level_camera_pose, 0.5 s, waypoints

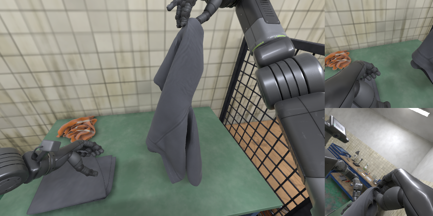R 61 32 392, -54 76 -35, -64 -64 -42, 0, tips 23 47 121, 20 62 125, 6 43 123, -12 49 122, -27 88 110. L -218 420 285, 57 82 10, 16 1 -99, 68, tips 15 -6 124, 21 -89 126, 4 -89 125, -12 -90 122, -28 -92 108. Base. Head -9 34. Camera 1454, 0 57 82, 100 0 0
R515508348446576465436436458000t500500500i500500500m500500500r500500500l500500500 L445605321557582510516501401068t500500500i500500500m500500500r500500500l500500500 B500500500 E500500

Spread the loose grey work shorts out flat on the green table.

Rt497526484i500482493m499494496l500499500 L457612325578561515518501402070t500501500i500499500
